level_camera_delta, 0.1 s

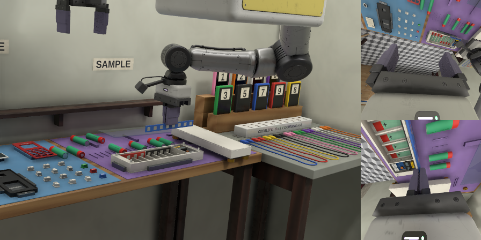R 0 312 1367, 0 100 0, -67 0 74, 2. L -224 73 1202, 0 100 0, 68 0 73, 94. Base. Camera 405, 2 22 98, 100 -9 0

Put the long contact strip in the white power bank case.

R494501438500500500498 L500500500 B500500500
